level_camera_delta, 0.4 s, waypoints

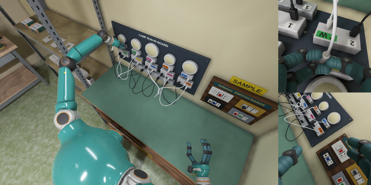R 238 764 177, 1 -7 100, 52 -85 -7, 79, tips 0 -48 146, 12 47 147, -12 48 147. L -187 737 934, 42 80 43, -85 18 49, 0, tips 0 11 130, 12 -10 131, -12 4 128. Base. Camera 1024, -6 83 55, 100 7 0

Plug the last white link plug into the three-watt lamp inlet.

R502501502500500500501t500500500i500500500m500500500 L500501499503497498500t500501500i500500499m500499500 B500500500
